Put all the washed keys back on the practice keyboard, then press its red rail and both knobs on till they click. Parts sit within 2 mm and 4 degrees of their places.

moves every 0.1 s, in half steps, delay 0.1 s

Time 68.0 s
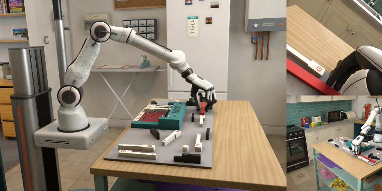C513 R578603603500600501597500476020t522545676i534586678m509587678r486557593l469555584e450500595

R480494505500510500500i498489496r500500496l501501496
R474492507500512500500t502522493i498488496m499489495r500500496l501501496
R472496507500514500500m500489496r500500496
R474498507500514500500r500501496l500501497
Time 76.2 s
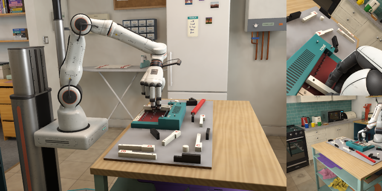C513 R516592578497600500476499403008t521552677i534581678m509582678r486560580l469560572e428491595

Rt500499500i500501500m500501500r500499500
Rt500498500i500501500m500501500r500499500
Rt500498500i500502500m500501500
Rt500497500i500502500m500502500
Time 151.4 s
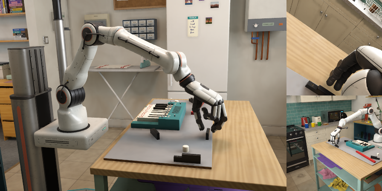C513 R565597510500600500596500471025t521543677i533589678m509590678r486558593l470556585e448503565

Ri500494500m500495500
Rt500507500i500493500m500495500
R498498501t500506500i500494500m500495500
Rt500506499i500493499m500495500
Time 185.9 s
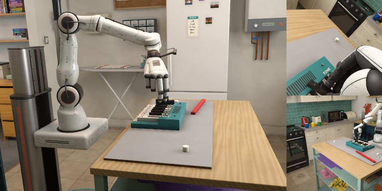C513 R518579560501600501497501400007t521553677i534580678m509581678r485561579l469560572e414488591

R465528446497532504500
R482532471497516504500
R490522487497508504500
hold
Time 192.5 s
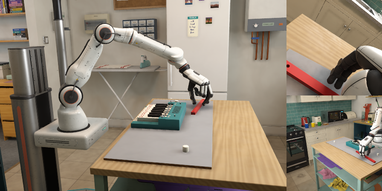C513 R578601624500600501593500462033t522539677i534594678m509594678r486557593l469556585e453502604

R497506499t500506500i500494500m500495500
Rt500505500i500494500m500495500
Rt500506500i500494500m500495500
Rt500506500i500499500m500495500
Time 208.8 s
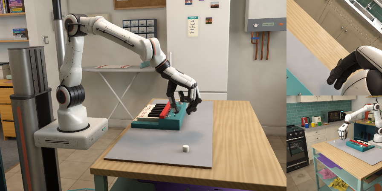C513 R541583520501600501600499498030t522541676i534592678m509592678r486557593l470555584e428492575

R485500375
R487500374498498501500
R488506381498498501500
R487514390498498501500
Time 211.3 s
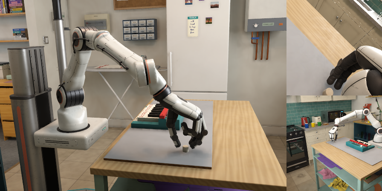C513 R537600479500600500600500502030t521541676i534592678m509592678r486557593l470555584e441507549

R498504501t500504500m500496500
Rt500504500i500495500m500496500
Rt500503500i500495500m500496500
Rt500503500i500495500m500496500
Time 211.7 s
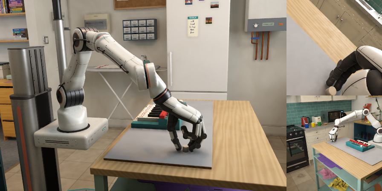C513 R537602479500600500600500502020t522545676i534586678m509587678r486557593l470555584e442507548

Rt500503500i500495500m500496500
Rt499504500i500495500m500496500
Rt499499500i500499500m500499500
Rt501512496i498494497m499495497r500500499l500500499
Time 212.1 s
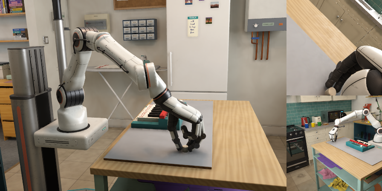C513 R537602479500600500600500502014t521547677i534581679m509584678r486557593l470555584e442507548

R498496501t503526491i497488495m499489495r500500496l500500496
R498482501t504537485i497483493m499484492l501500496
R497462504t504534486r500500496l501501496
R497436515t504533486i496482493m499484492r500500496l501501496
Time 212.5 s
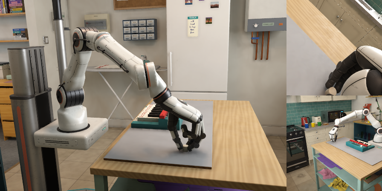C513 R537599479500600500600500502009t522551676i534580678m509583677r486557590l470556581e441506549

R499422531m499483492r500500496
R497428557t503532487r500501496l500501497
R497446584r500501496l500501497
R495468601
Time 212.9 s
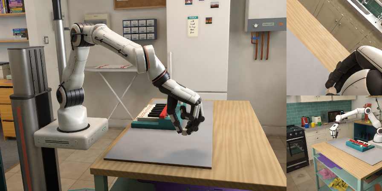C513 R537585488501600500600499502009t522551676i534580678m509583677r486558585l470557576e435499559

R493486611r499501496l500501497
R494496616
R494496613
R494496611r500502498l500501499
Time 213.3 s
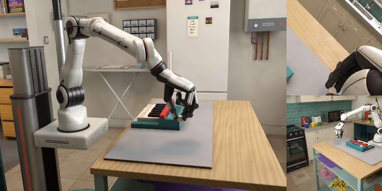C513 R536582512500600499600500502009t522551676i534580678m509583677r486559581l469558573e426492574

R493498607
R494502600
R496506587
R497510564
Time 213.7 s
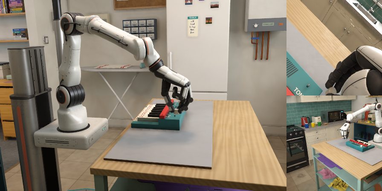C513 R534583535500600499600500502009t522551676i534580678m509583677r486560580l469559572e418489584

R496514539502502499500
R497510515
hold
hold
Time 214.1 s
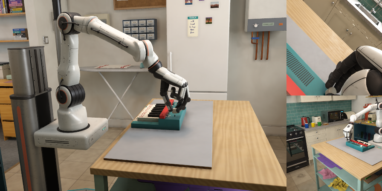C513 R534585542501600500600499501009t522551676i534580678m509583677r486560580l469559572e416489585

hold
R498498501
R499500503
R498502505504498500500
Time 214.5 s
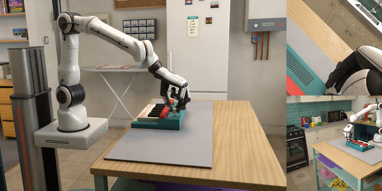C513 R534585542501600500600499501009t522551676i534580678m509583677r486560580l469559572e416489585

R498506505
R498512501502500499500
R498516501
R498516501
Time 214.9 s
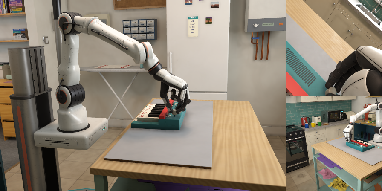C513 R534588543501600502600499501009t522551676i534580678m509583677r486560580l469559572e417489584

R498518501
R497518499
R497520499
R498528501
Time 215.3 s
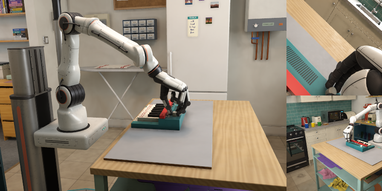C513 R534590543502600502600498501009t522551676i533580678m509583677r486560580l469559572e418489584

R498528501
R498528501
R498522501
R498508501
R498498501
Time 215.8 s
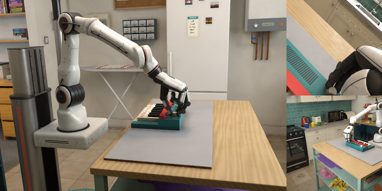C513 R534590543502600502600498501009t522550676i533580678m509583677r486560580l469559572e418489584

R498492501
R498490501
hold
hold
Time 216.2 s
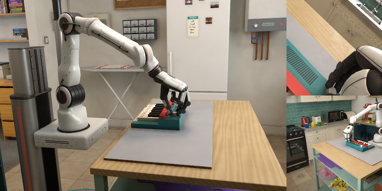C513 R534589543501600502600499501009t522550676i533580678m509583677r486560580l469559572e418489584

R498494501
R498496501t502526490i498487495m499487494
Rt501509497i499496498m500496498
R498498501t500499500i500501500m500501500
Rt500499500i499502500m500501500
Rt500499500i500502500m500502500
Rt500499500i500502500m500502500
Rt500497500i500503500m500504500
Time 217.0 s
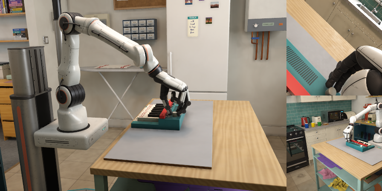C513 R534589543501600502600499501015t522548676i534583678m509586677r486560580l469559572e418489584

Rt500496500i500503500m500504500
Rt500498500m500502500r500500501l500500501
R496500497i500503500r500497504l500500504
R498502497r500497509l500499505
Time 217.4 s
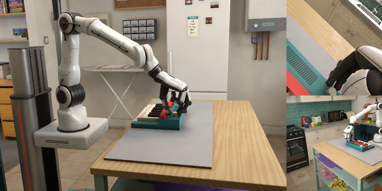C513 R534589543501600502600499501021t522545676i534586678m509589677r486559581l468559574e418489584

Ri500502500r500499506l501497508
Rr500499504l501498505
Rr500500503
Rl501500502
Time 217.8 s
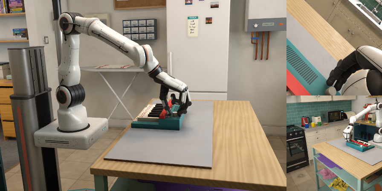C513 R534590543501600502600499501022t522545676i534588678m509589677r486557588l469557581e418489584

R498488501t500493500i500507500m500507500r500500503l500500502
R498472501t500491500i500509500m500509500r500500503l500500502
R496448497r500500503l500499502
R490430494r500500503
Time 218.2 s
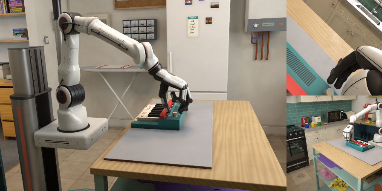C513 R534584543501600502600499501038t522537676i534596678m509597677r486557592l469556583e416489585

R478418485l501499501
R462420473
R452424463
R444430458
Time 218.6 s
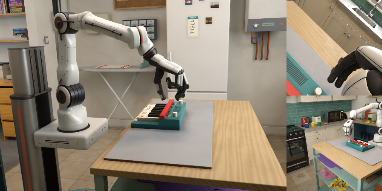C513 R527567538502600502600498501040t521536676i534597678m509598677r486557594l470556584e410488589

R448442460
R461458471
R477478483
R491490491
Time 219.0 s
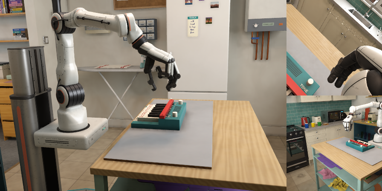C513 R519557531502600502600498501040t521536676i534597678m509598677r486557594l470556584e407488591

hold
hold
hold
hold
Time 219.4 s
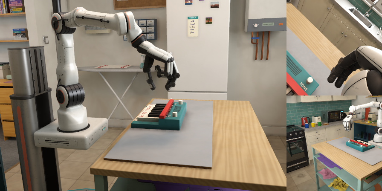C513 R518557531501600502600499501040t521536676i534597678m509598677r486557594l470556584e407488590

hold
hold
hold
hold
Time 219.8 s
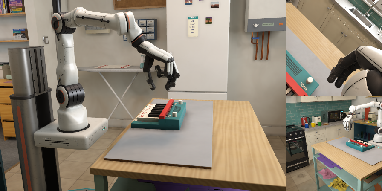C513 R518557531501600502600499501040t521536676i534597678m509598677r486557594l470556584e407488590

hold
hold
hold
hold
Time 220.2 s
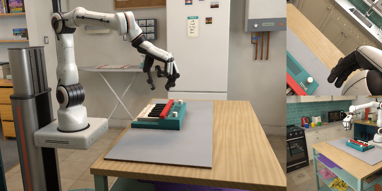C513 R518557531501600502600499501040t521536676i534597678m509598677r486557594l470556584e407488590

done
